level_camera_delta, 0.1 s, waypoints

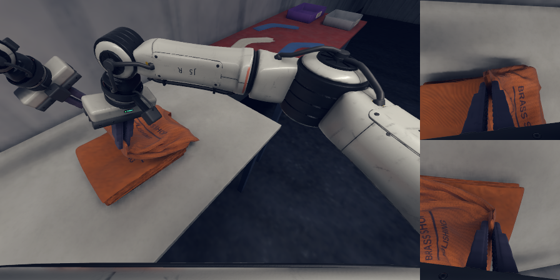R -239 360 276, -39 92 2, -69 -28 -67, 8. L -390 360 428, 4 88 47, 67 -37 64, 8. Base. Head 0 52. Camera 564, 0 78 62, 100 0 0

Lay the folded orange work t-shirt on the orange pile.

R506500503500499500496 L507500505500499500498 B500500511 E496500
